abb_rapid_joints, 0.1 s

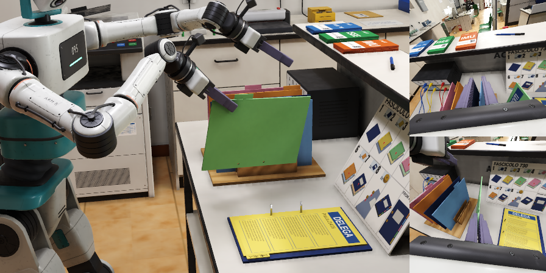R joints 70 31 -60 112 -127 72 47, 560 -4 282, 59 48 -65, 49 -85 -19, 4. L joints 93 29 -80 85 -143 91 72, 698 233 348, 73 37 -57, 40 -91 -7, 24. Torso joints 375. Base. Camera 745 -1694 786, -14 93 -33, 99 14 -4
T_ROB_R: MoveAbsJ [69.7,31.4,-59.9,111.6,-127.0,71.6,47.3], vmax, fine, tool0;
T_ROB_R: g_MoveTo 3.6;
T_ROB_L: MoveAbsJ [92.9,28.7,-80.2,85.0,-142.8,91.3,72.0], vmax, fine, tool0;
T_ROB_L: g_MoveTo 23.6;
Set_torso [374.8];
Set_base [0.0,0.0,0.0];

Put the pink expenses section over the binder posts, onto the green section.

T_ROB_R: MoveAbsJ [62.5,37.7,-56.4,108.2,-121.6,60.5,42.9], vmax, fine, tool0;
T_ROB_R: g_MoveTo 0.0;
T_ROB_L: MoveAbsJ [89.5,41.5,-79.8,95.1,-142.6,82.7,67.6], vmax, fine, tool0;
Set_torso [381.4];
Set_base [-0.1,0.0,0.0];
